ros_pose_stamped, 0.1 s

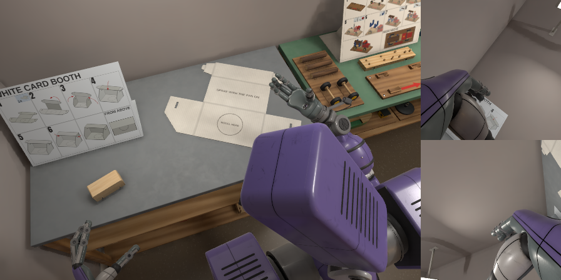R 514 -185 315, 12 54 83, 90 29 -32, 96, tips 15 -12 123, 21 106 124, 4 106 125, -13 107 122. L 297 415 310, 71 -70 -11, -68 -64 -35, 96, tips 15 12 123, 21 -106 124, 4 -106 125, -13 -107 122. Base. Camera 97 249 960, 46 -18 -87, -40 -92 -1
right_pose: {position: {x: 0.5140, y: -0.1847, z: 0.3147}, orientation: {x: -0.269, y: -0.105, z: -0.530, w: 0.797}}
right_gripper: {position: 0.0960}
right_thumb: {thumb_x: 0.0150, thumb_y: -0.0120, thumb_z: 0.1231}
right_index: {index_x: 0.0211, index_y: 0.1056, index_z: 0.1242}
right_middle: {middle_x: 0.0040, middle_y: 0.1063, middle_z: 0.1253}
right_ring: {ring_x: -0.0125, ring_y: 0.1067, ring_z: 0.1216}
left_pose: {position: {x: 0.2975, y: 0.4146, z: 0.3103}, orientation: {x: 0.628, y: -0.403, z: 0.651, w: 0.135}}
left_gripper: {position: 0.0960}
left_thumb: {thumb_x: 0.0150, thumb_y: 0.0120, thumb_z: 0.1231}
left_index: {index_x: 0.0211, index_y: -0.1057, index_z: 0.1242}
left_middle: {middle_x: 0.0040, middle_y: -0.1062, middle_z: 0.1253}
left_ring: {ring_x: -0.0126, ring_y: -0.1069, ring_z: 0.1215}
base: {forward: 0.0000, left: 0.0000, turn_left: 0.000}

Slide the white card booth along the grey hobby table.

right_pose: {position: {x: 0.5198, y: -0.2099, z: 0.3022}, orientation: {x: -0.224, y: 0.019, z: -0.506, w: 0.833}}
right_thumb: {thumb_x: 0.0149, thumb_y: -0.0120, thumb_z: 0.1231}
left_pose: {position: {x: 0.3054, y: 0.4043, z: 0.2959}, orientation: {x: 0.617, y: -0.449, z: 0.635, w: 0.116}}
base: {forward: -0.0001, left: 0.0000, turn_left: 0.000}
